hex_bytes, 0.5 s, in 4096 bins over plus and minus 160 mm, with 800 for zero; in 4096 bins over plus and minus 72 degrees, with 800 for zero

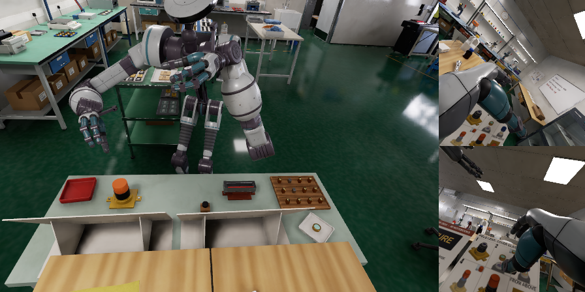R -393 535 647, 47 53 -70, 8 -82 -57, 79, tips 21 8 153, 30 107 155, 6 108 154. L -121 248 639, -92 16 -37, -37 6 93, 119, tips 21 13 152, 30 -130 154, 6 -130 154. Camera 826, 4 62 78, 100 -7 0

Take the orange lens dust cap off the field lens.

869633A149327A4637566800800800800800800800800800800800800800800800000800800800800800800800800800
